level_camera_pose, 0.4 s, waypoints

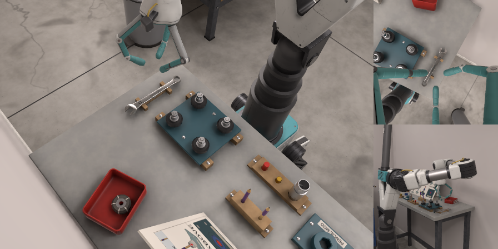R -45 610 513, -12 98 -18, -67 5 74, 42, tips 0 -28 170, 23 14 170, -23 14 170. Camera 705, 5 86 52, 100 -6 0
R489652378488598482433505574042t500500500i500500500m500500500

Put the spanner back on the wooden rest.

R494635385478594472433506574088t500474529i524514529m476514529
